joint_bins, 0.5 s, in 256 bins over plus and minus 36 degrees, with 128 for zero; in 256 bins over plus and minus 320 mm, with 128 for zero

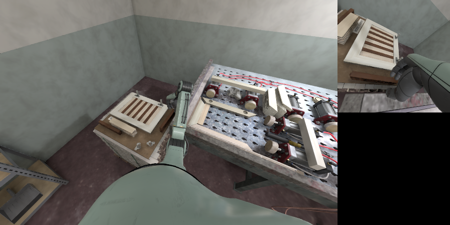R joints 26 35 90 20 -105 -39, 658 -202 890, -16 -7 -99, 92 36 -17, 38, tips 20 28 149, 30 85 150, 8 85 150, -13 48 79. Torso joints 565. Base. Head -15 50. Camera 104 -20 1541, 62 -17 -77, -26 -97 0

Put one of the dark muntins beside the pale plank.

121 129 102 152 129 61 84 128 128 128 128 128 128 128 128 128 128 128 128 128 128 128 128 128 128
